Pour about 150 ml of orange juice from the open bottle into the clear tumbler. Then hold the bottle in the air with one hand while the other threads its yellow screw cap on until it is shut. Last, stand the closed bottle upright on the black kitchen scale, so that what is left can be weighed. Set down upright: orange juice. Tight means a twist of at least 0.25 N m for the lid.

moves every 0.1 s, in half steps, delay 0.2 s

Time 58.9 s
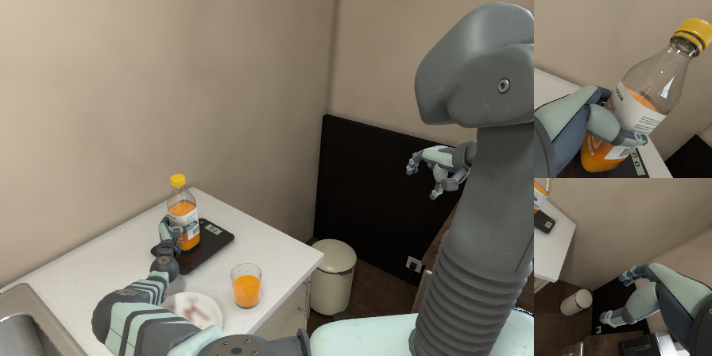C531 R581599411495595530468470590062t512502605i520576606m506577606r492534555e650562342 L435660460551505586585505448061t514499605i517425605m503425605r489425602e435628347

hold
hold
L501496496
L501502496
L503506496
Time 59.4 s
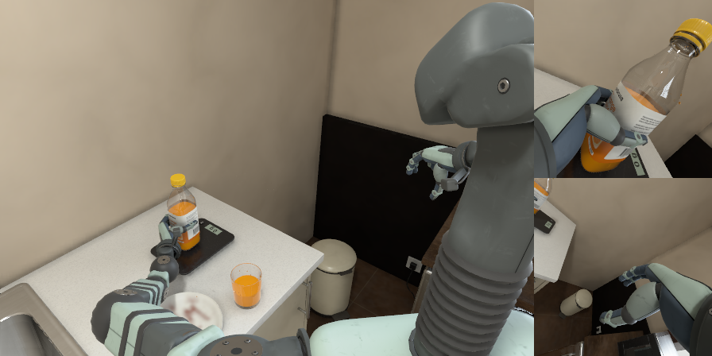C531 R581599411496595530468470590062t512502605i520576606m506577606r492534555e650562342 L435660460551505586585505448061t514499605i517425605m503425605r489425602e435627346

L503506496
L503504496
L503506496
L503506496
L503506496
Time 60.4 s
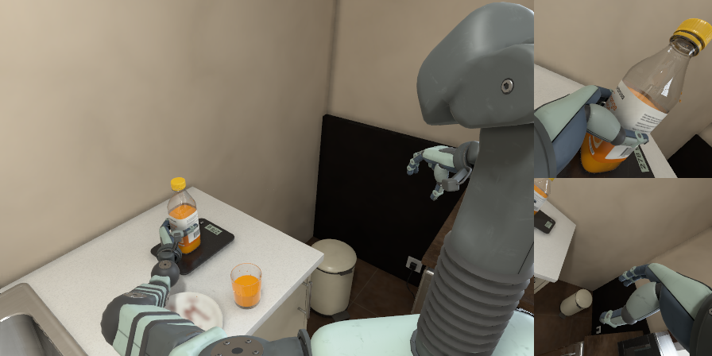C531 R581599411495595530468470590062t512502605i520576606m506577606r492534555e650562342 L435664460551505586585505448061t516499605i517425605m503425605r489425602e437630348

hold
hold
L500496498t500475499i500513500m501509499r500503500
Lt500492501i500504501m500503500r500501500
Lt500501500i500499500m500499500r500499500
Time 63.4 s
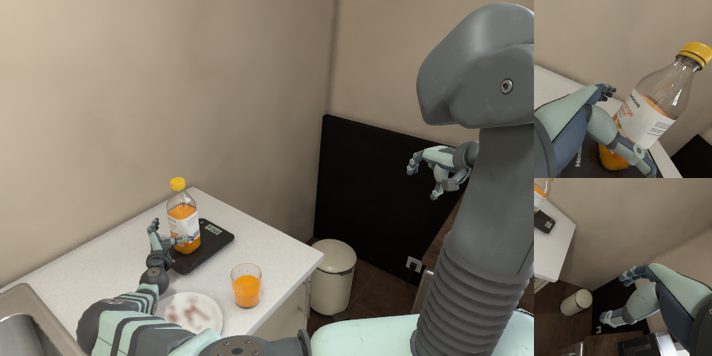C531 R581599411495595530468470590062t512502605i520576606m506577606r492534555e650562342 L429663451551505586586505448081t513529591i518392592m503392593r489391590e431627341

L469444446484502509500
L473438450484502511500
L478442455484502511500
L485452469486500508500
L491468480491500504500
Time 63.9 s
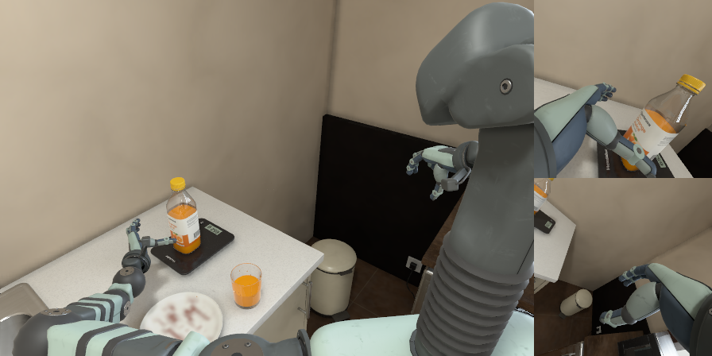C531 R581599411495595530468470590062t512502605i520576606m506577606r492534555e650562342 L421652438551517584585505448081t513529591i518392592m503392593r489391590e420613324

L498484489
hold
hold
hold
hold
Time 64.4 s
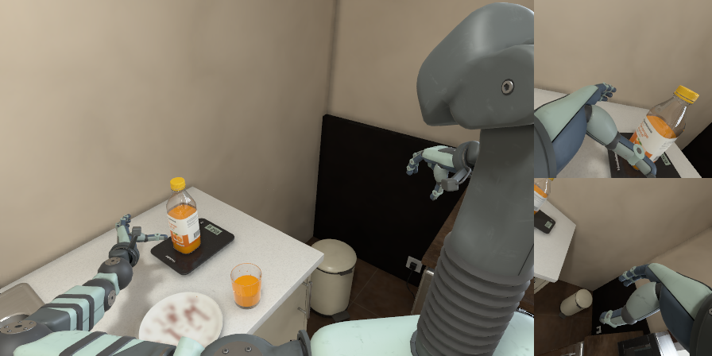C531 R581599411495595530468470590062t512502605i520576606m506577606r492534555e650562343 L418646433550525583585505447081t513529591i518392592m503392593r489391590e417608316

hold
L500500498
hold
hold
hold
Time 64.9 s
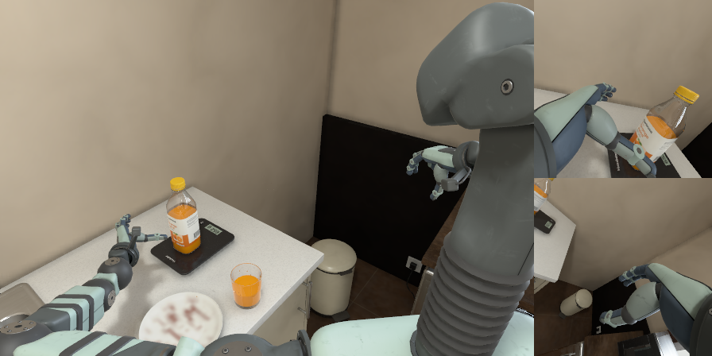C531 R581599411495595530468470590062t512502605i520576606m506577606r492534555e650562343 L418646433550525583585505447081t513529591i518392592m503392593r489391590e417608316

hold
hold
hold
hold
hold
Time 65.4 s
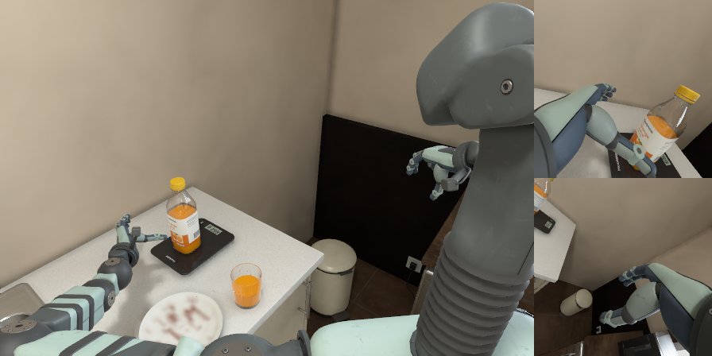C531 R581599411495595530468470590062t512502605i520576606m506577606r492534555e650562343 L418646433550525583585505447081t513529591i518392592m503392593r489391590e417608316

hold
hold
hold
hold
hold
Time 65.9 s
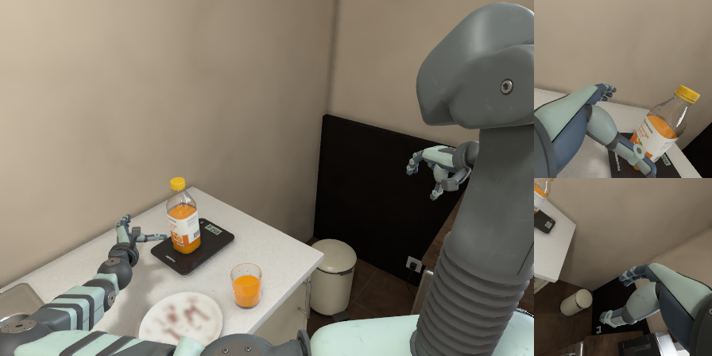C531 R581599411495595530468470590062t512502605i520576606m506577606r492534555e650562343 L418646433550525583585505447081t513529591i518392592m503392593r489391590e417608316

hold
hold
hold
hold
hold
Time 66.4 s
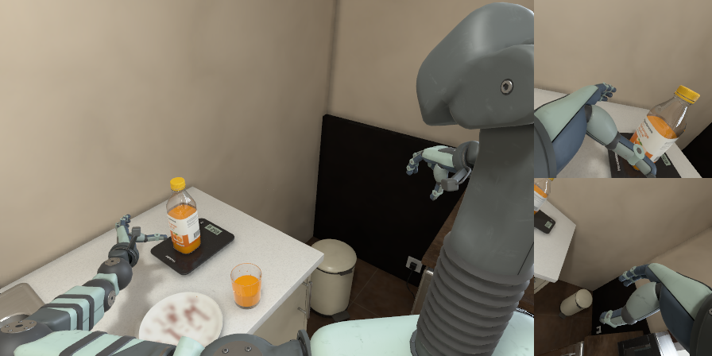C531 R581599411495595530468470590062t512502605i520576606m506577606r492534555e650562343 L418646433550525583585505447081t513529591i518392592m503392593r489391590e417608316

done
